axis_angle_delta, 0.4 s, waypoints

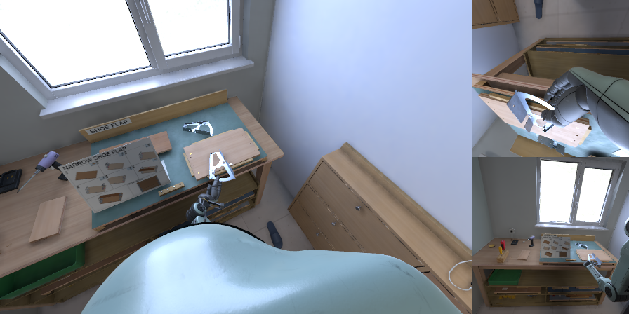R 566 -151 66, 79 -62 1, 0 0 -100, 22, tips 20 35 149, 31 76 150, 8 77 150, -13 48 80. Base. Head -26 54. Camera 96 -33 933, 53 -26 -80, -44 -90 0

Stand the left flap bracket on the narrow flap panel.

position: 0.7 -0.5 0.0; rotation: 0.03 0.01 1.00 0.5; gripper: 2.2; thumb: 0.0 0.1 0.0; index: 0.0 -0.1 0.0; middle: 0.0 0.0 0.0; ring: 0.0 0.0 0.0
base: 0.0 0.0 0.0
